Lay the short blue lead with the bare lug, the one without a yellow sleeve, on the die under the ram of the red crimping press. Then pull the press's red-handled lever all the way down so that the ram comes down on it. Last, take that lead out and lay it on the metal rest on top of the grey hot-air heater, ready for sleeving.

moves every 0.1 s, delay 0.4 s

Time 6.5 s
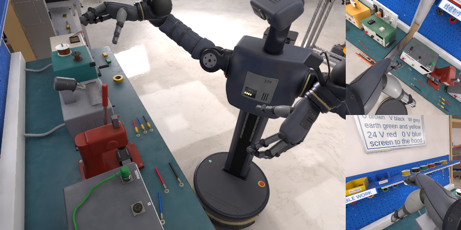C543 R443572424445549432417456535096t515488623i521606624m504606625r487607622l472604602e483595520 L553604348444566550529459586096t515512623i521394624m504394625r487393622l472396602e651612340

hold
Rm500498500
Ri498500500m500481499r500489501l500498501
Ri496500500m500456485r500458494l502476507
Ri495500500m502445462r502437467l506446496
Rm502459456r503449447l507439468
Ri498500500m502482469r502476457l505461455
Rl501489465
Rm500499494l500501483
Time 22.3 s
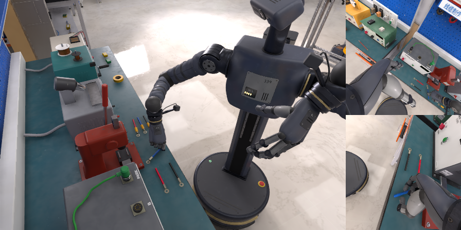C543 R487714428497596527522527406010t517530606i518564608m506544574r490540566l478539560e492678513 L553604347444566550529459586096t515512623i521394624m504394625r487393622l472396602e651612340

R501499503484478503500
R501499503484480504500
R501500503486483504500
R500500502489487503500
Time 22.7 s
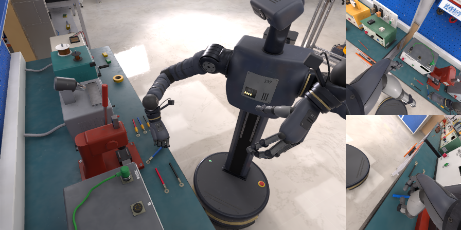C543 R487714428488599506555511417010t517530606i518564608m506544574r490540566l478539560e495676519 L553604347444566550529459586096t515512623i521394624m504394625r487393622l472396602e651612340

R500500501492491502500
R500501501496495501500
hold
R500500500
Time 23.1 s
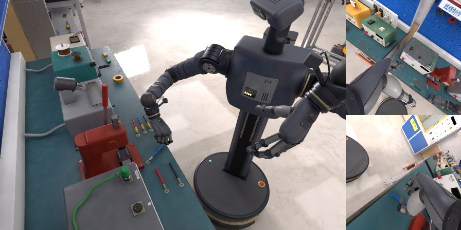C543 R487713428485597479577498436010t517530606i518564608m506544574r490540566l478539560e501677524 L553604348444566550529459586096t515512623i521394624m504394625r487393622l472396602e651612340

hold
R500501500
R499507499
R498514498
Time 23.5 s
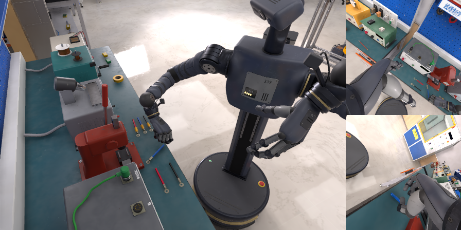C543 R487713428486594470582494443010t517530606i518564608m506544574r490540566l478539560e503678525 L553604348444566550529459586096t515512623i521394624m504394625r487393622l472396602e651612340

R498520497
R498522497
R499518497
R499512498
hold
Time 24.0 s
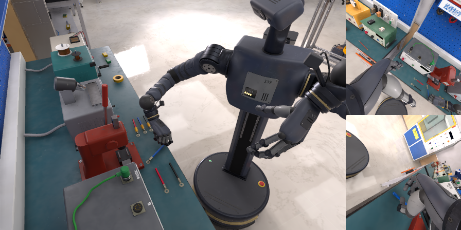C543 R486718428486595471582494443010t517530606i518564608m506544574r490540566l478539560e503679524 L553604348444566550529459586096t515512623i521394624m504394625r487393622l472396602e651612340

R500502500
Rt501500501
Ri500499500
Rt500503501i500496500
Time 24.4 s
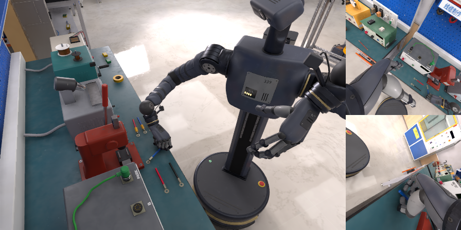C543 R486724427486594470582494443009t517530605i518564608m506544574r490540566l478539560e504681522 L553604348444566550529459586096t515512623i521394624m504394625r487393622l472396602e651612340

Rt500504501i500495500
hold
Rt501503501i501496501
Ri501496501
Rt501502500i501495500
Rt500502500i500495500
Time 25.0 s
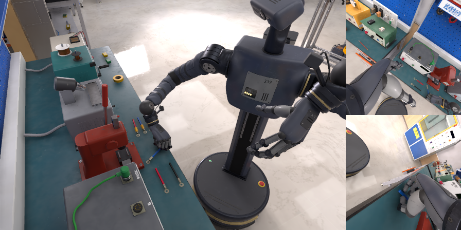C543 R486724427486594471582495443006t517532606i518561607m506544574r490540566l478539560e504681522 L553604348444566550529459586096t515512623i521394624m504394625r487393622l472396602e651612340

Rt500503500i500495500
Rt501501499i500498499
Rt501503498i501497498m500500497r500501498l501501498
Rt501505497i501495497r500500497
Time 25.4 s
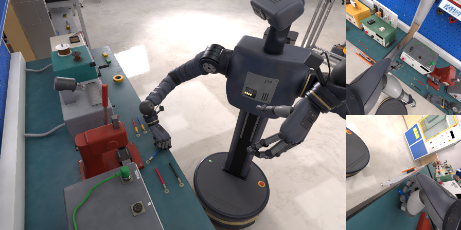C543 R486724426486594470582495443000t517535606i519557608m506544574r490540566l478539560e504681522 L553604348444566550529459586096t515512623i521394624m504394625r487393622l472396602e651612340

Rt501506498i501494498m500500497l501500497
Rt501506498i501494498m500500497r500500497l500500498
hold
R500502501t501508496i501493496m500500497r500500497l500500498
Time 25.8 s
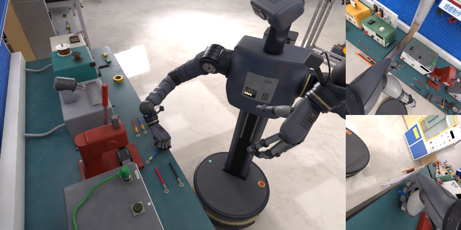C543 R486724426486594470582494443000t517536606i519555607m506544573r490540565l479540559e504681522 L553604347444566550529459586096t515512623i521394624m504394625r487393622l472396602e651612340

R503499503
R506495504t501509496i501491496m500500497r500500497l501501498
R509489504t501507496i501493496m500500497l500501498
R512485504500501501500t501505498i501495498m500500497r500501498l500501498
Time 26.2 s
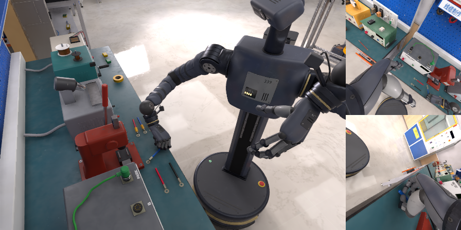C543 R486724426486594470582494443000t517536606i519555607m507544569r490540561l479540556e504681522 L553604348444566550529459586096t515512623i521394624m504394625r487393622l472396602e651612340

R512482500500506501500t501503498i501496498m500501497l500501498
R509482494501512501500r499501499
R504487488501517502500r499501499
R500493484501521503500r500502499e509512493
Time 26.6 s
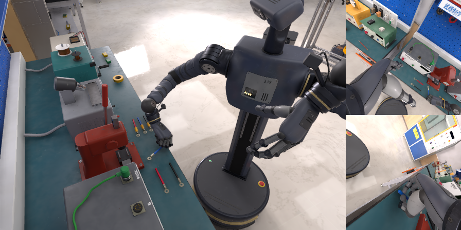C543 R489721428486595471582495443000t517536606i519555608m507544566r490540559l479541553e505681524 L553604348444566550529459586096t515512623i521394624m504394625r487393622l472396602e651612340

R498497483501523503500e510516487
R497498482501524503500e510519485
R497498482501524503500m500500501e511521481
R497498482500524503500t500505498e514523477
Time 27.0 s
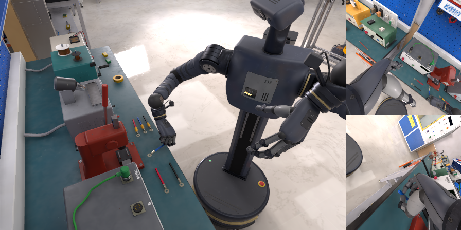C543 R491715425478594476569498428000t518535606i519554608m507545563r490541557l479541552e507681526 L553604348444566550529459586096t515512623i521394624m504394625r487393622l472396602e651612340

R497498481500524503500i501495497e516524473
R497499481500524503500i501496497m500500499l500500499e517525469
R496498481499524503500i501495497r499501499e518523466
R494498482499524503500t500504498i500496497e519521465
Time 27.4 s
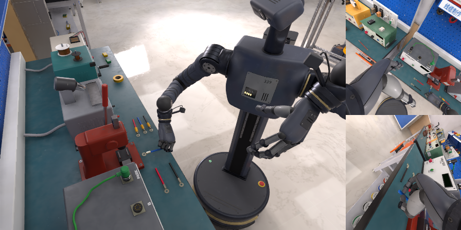C543 R490714418467594487540501408000t518535606i519554608m507545564r490543557l479541552e511689519 L553604348444566550529459586096t515512623i521394624m504394625r487393622l472396602e651612340

R491497484499524502500t500505498i500495497e517518464
R489496486498524502500t501506497i501494496e515515464
R487495487498524502500t501505498i501495497e513512464
R485495488498523502500t501506497i501494496e512509464
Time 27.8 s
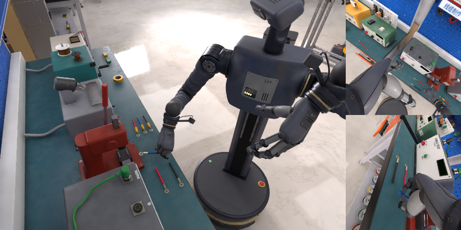C543 R488713410461592499505501400000t517536606i519555608m507545563r490543556l478541551e519699506 L553604347444566550529459586096t515512623i521394624m504394625r487393622l472396602e651612340

R484494489498523501500t501507497i502493496e510506464
R484495490498524500500t500506497i501494496e499502469
R483494490497524500500t501505498i501495497e490498473
R482494491497523500500t500504498i500496497e485496475
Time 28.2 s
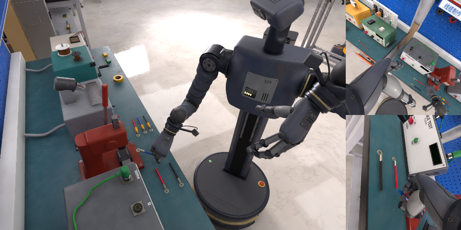C543 R483712404461592511469498405000t517535606i519555608m507545563r490543556l478542551e525706490 L553604348444566550529459586096t515512623i521394624m504394625r487393622l472396602e651612340

R482494492497523499500t501503499e484495474
R482494493497523498500l500500501e488494472
R484493494498521498500i501496498m500500501r500499501e488493474
R486494495498518499500t500504498e486492480
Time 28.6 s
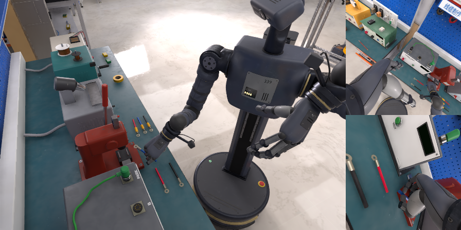C543 R476709400467592520438495422000t517536606i519555608m507545563r490543556l478542551e525707476 L553604347444566550529459586096t515512623i521394624m504394625r487393622l472396602e651612340

R489496497499514499500e489494485
R492497498499510499500
hold
R499499500500501500500
